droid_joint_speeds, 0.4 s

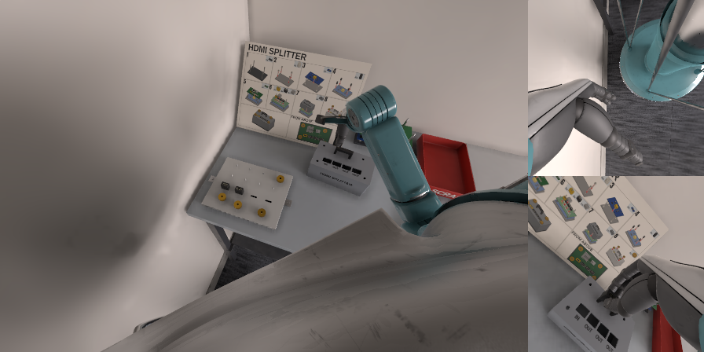R joints 1 27 10 125 4 -99 43, 387 -416 1009, 0 1 -100, 71 -70 -1, 11, tips 15 33 124, 21 59 125, 4 59 125. L joints -34 12 -9 80 10 -50 7, -22 256 644, -71 0 -70, -70 3 71, 96, tips 15 12 123, 21 -106 124, 4 -106 125. Torso joints 436. Base. Head -26 57. Camera 95 -30 1479, 49 -23 -84, -43 -90 0

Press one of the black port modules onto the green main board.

[0.03, 0.27, 0.46, -0.56, 0.42, 0.41, -0.37, 1.00, 0.000, 0.000, 0.000, 0.000, 0.000, 0.000, 0.000, 0.000, 0.000, 0.00, 0.00, 0.00, 0.00, 0.00, 0.00, 0.00, 0.00, 0.000, 0.000, 0.000, 0.000, 0.000, 0.000, 0.000, 0.000, 0.000, 0.000, 0.000, 0.000, 0.000, 0.00, 0.00]
